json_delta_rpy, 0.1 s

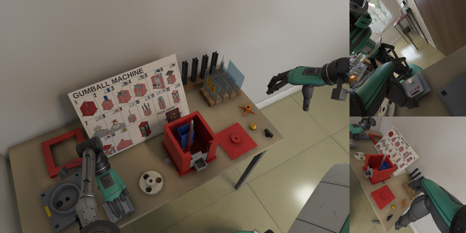R 428 -300 318, 0 1 -100, 91 42 1, 96, tips 15 -12 123, 21 106 124, 4 106 125, -13 107 122, -28 104 102. L 493 305 59, -16 0 -99, 99 5 -16, 82, tips 15 2 125, 24 -95 126, 6 -95 125, -10 -40 66, -21 -39 59. Base. Camera 198 247 925, 48 -29 -83, -50 -86 1

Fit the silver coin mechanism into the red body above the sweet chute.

{"left": {"position": {"x": -1.0, "y": -0.9, "z": -6.6}}}
